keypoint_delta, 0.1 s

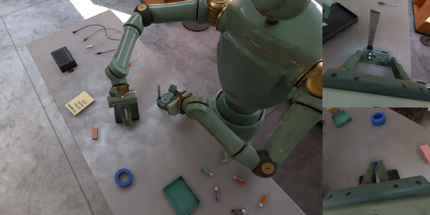R -154 740 376, 15 64 -75, -98 1 -19, 12. L 11 749 489, -48 64 60, 78 0 63, 79. Camera 1614, -2 86 51, 100 2 0

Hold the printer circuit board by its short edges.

R500501500495499499503499501 L498504501499500497507502504
